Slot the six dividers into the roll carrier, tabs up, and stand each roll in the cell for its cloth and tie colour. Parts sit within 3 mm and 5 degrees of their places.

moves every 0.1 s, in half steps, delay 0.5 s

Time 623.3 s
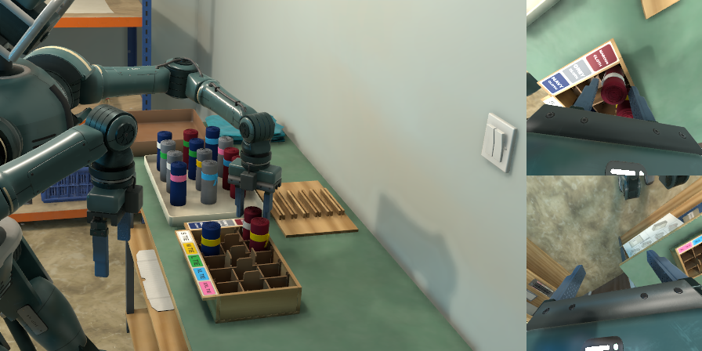C523 R449661536500600500512500599110e396626485 L505705662501600500591499460054e459642721

L471462570
L463486595
L458496604
L456500605e421496566
L458500606e416494560
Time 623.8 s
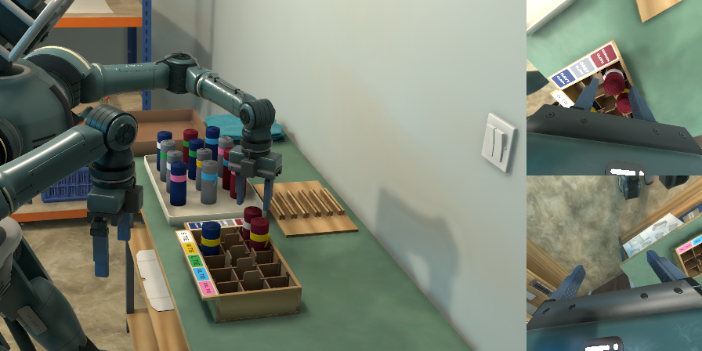C523 R449661535500600500512500599110e396626485 L504693664501600500591499459054e456637724

L458500606e413496551
L456502605
L456504605
L458506606
L460512601
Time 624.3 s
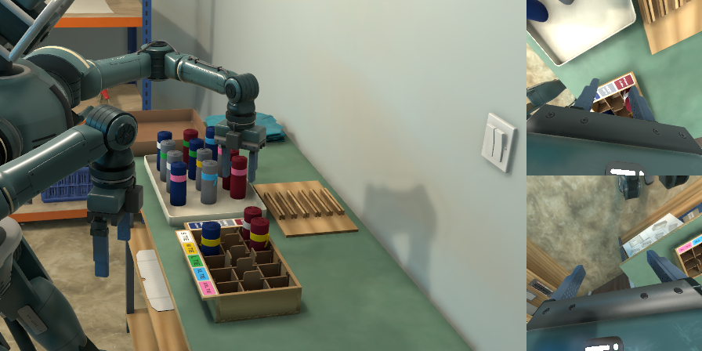C523 R449661536500600500512500599110e396626485 L494690689501600500591499460054e436636741

L464518590502500501500
L473520567
L486522538
L495518514
L500512503
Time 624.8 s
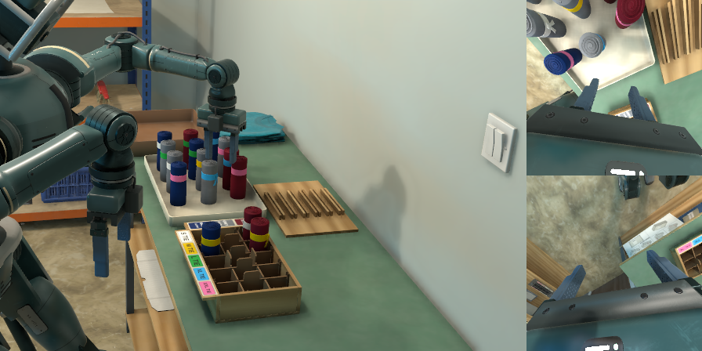C523 R449661536500600500512500599110e396626485 L482691717501600500591499459054e413636751

L500508500
hold
hold
hold
L500512497
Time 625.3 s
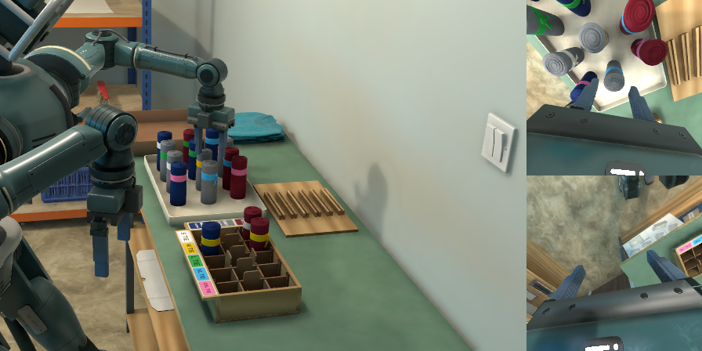C523 R449661536500600500512500599110e396626485 L477696729500600500591500459054e406636752

L500526497
L500534497
L500534500
L500526500
L500516500
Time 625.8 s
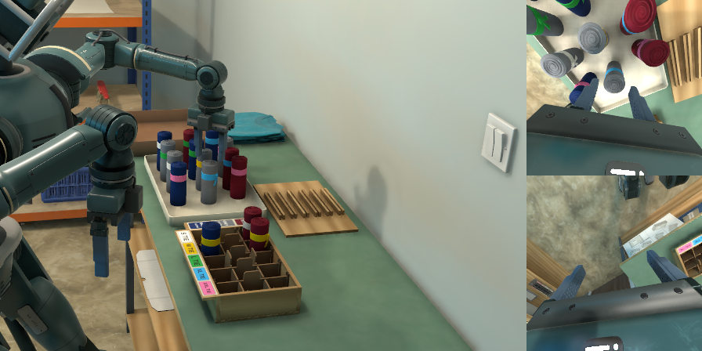C523 R449661536500600500512500599110e396626485 L477697729500600500591500459054e406636752

L500508500
hold
hold
L500500500500500500478
hold
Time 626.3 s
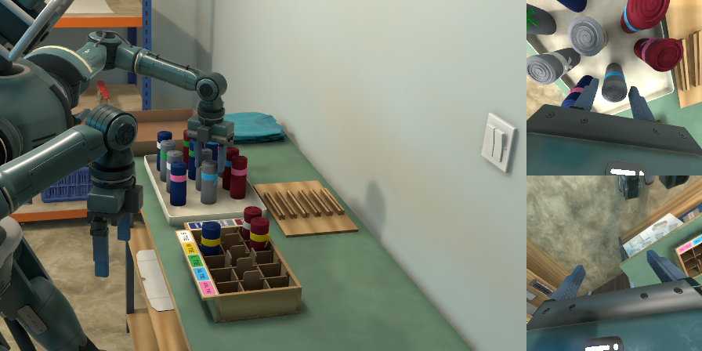C523 R449661536500600500512500599110e396626485 L477705728500600500591500459054e407636752

hold
hold
L500496500
L500482500
L501462496500500500490
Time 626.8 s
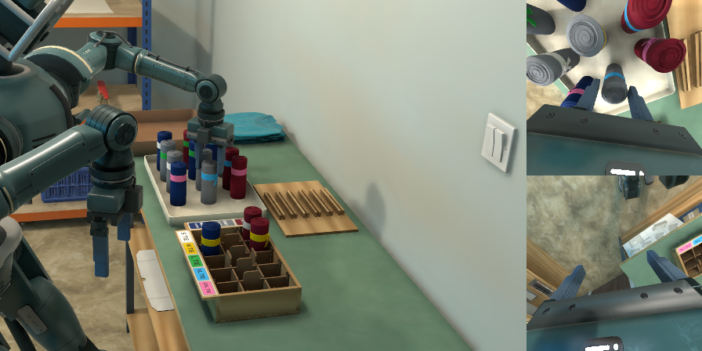C523 R449661536500600500512500599110e396626485 L477705728500600500591500459041e407636752

L504434480
L507416464
L513414440
L517426422499500502500
L522440408
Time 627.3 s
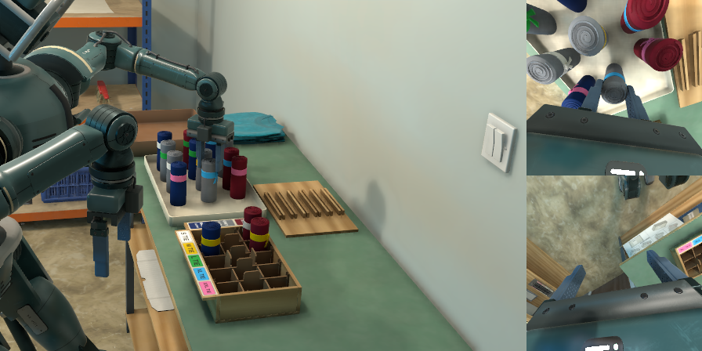C523 R449661536500600500512500599110e396626485 L477701728500600500591500459040e407636752

Re500502500 L523454401e574490476
L522464395
L522470395
L524478393
L525482392
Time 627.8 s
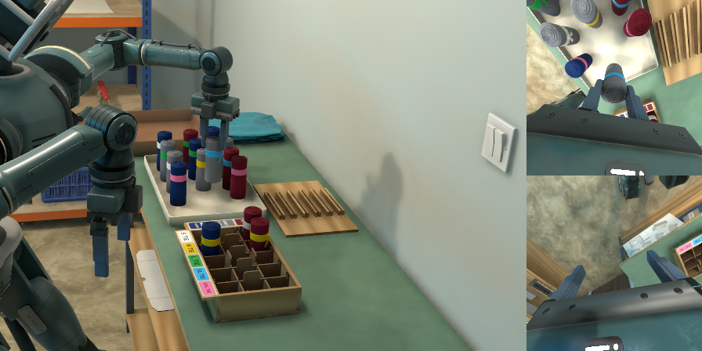C523 R449661536500600500512500599110e396626485 L481681712500600500591500460040e417636750

L524486391e581482441
Re499496502 L524490391e579486436
L524492391e575490430
L525496389e572488420
L525498392e565490416
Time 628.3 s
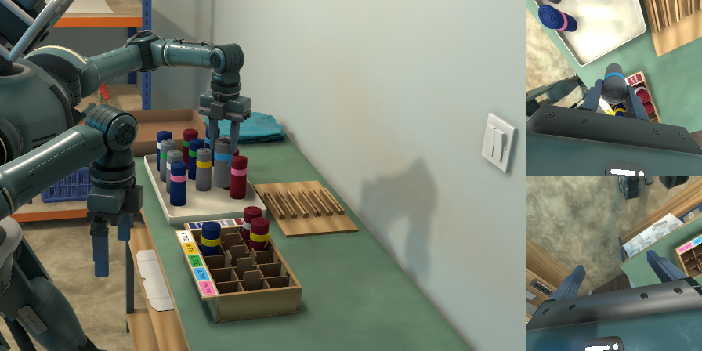C523 R449661536500600500512500599110e396626485 L488674684500600500591500460040e439633739

L525498392e559490411
L524502391
L524506391
L524514393
L523524398
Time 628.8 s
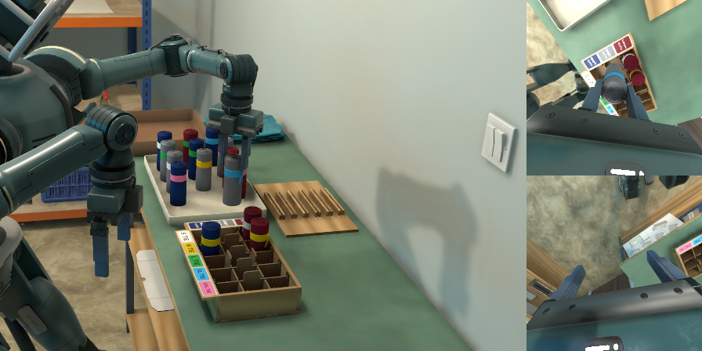C523 R449661536500600500512500599110e396626485 L495672655500600500591501459040e459629720

L520540416
L514548441e512516447
L508544470
L504532490
L501518498
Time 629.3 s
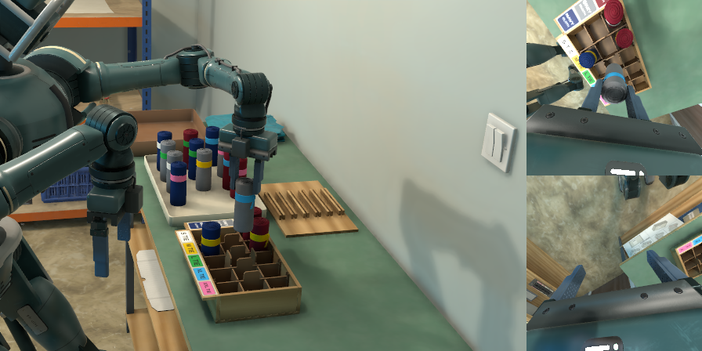C523 R449661536500600500512500599110e396626485 L501675627499600500591501460040e471629694

L499510502
hold
hold
hold
L502512501
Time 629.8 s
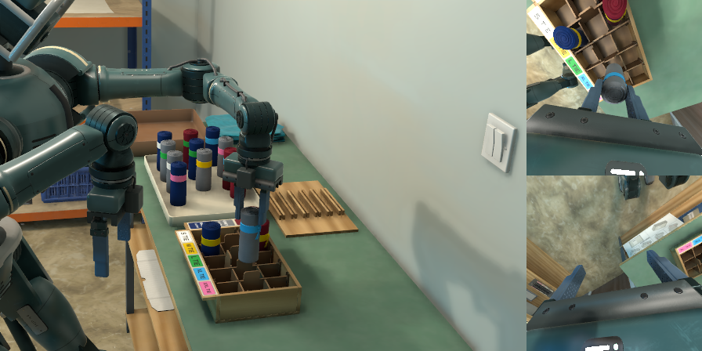C523 R449661536500600500512500599110e396626485 L503685618500600500591500459040e473633687

L502528501
L502550501
L502564501
L500568500
L500560500
L500544500e500514497
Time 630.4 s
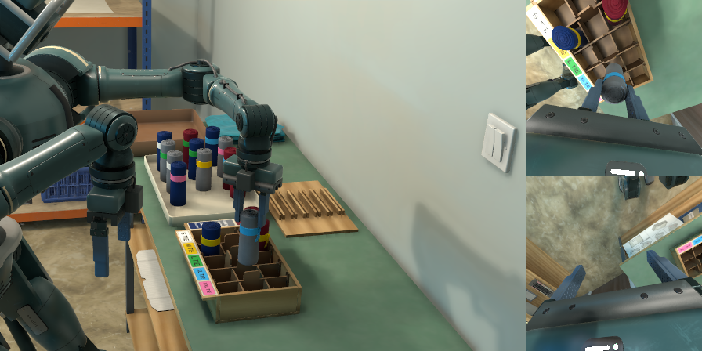C523 R448661536500600500512500599110e396626485 L503687619500600500591500459040e473635687

L500528500
L500512500
hold
hold
L500504500500500500514
